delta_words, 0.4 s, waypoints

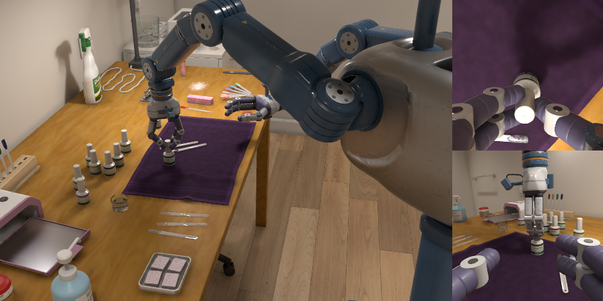R 20 687 1464, -84 0 -54, -54 0 84, 52, tips 0 -35 146, 12 34 147, -12 34 147. L -181 732 1362, 2 100 1, -94 3 -35, 5, tips 0 12 145, 12 -10 146, -12 -10 146. Camera 801, -1 49 87, 100 1 0

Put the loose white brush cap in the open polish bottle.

R left 13 near 7 tipaway 0 open 1t500500500i500500500m500500500 L right 1 up 29 near 2 ccw 26 close 5t500474486i500525486m500524487
